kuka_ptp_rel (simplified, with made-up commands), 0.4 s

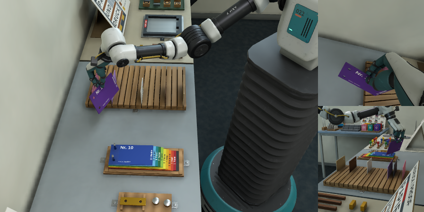R joints 50 16 53 -8 -85 54, 612 -437 1001, -1 21 -98, 43 -88 -19, 0, tips 15 42 124, 23 55 125, 7 55 125, -10 41 57, -22 41 51. Torso joints 438. Base. Camera 976 411 1853, -41 -54 -74, -79 61 0

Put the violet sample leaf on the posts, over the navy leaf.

PTP_REL {A1 2.90, A2 -4.03, A3 -3.22, A4 9.98, A5 -12.86, A6 27.19}
SET_ring({ring_x -0.3, ring_y 1.2, ring_z -0.7})
